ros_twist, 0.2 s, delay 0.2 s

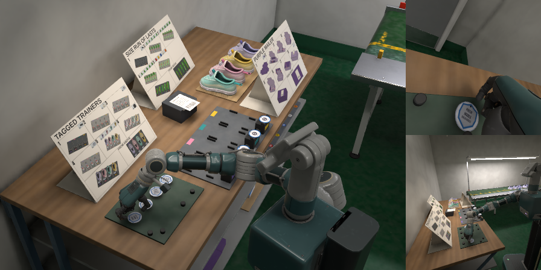R 602 115 852, 1 0 -100, 25 97 0, 35, tips 15 12 111, 15 82 112, 6 43 74, -9 40 66, -21 39 59. Base. Camera -296 718 2115, 52 -55 -65, -72 -69 0

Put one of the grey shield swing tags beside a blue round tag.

twist: {linear: {x: -0.001, y: -0.001, z: -0.004}, angular: {x: 0.00, y: 0.00, z: 0.00}}
gripper: {position: 0.035}
thumb: {thumb_x: 0.000, thumb_y: 0.000, thumb_z: 0.000}
index: {index_x: 0.000, index_y: 0.000, index_z: 0.000}
middle: {middle_x: 0.000, middle_y: 0.000, middle_z: 0.000}
ring: {ring_x: 0.000, ring_y: 0.000, ring_z: 0.000}
little: {little_x: 0.000, little_y: 0.000, little_z: 0.000}
cmd_vel: {linear: {x: 0.000, y: 0.000}, angular: {z: 0.00}}
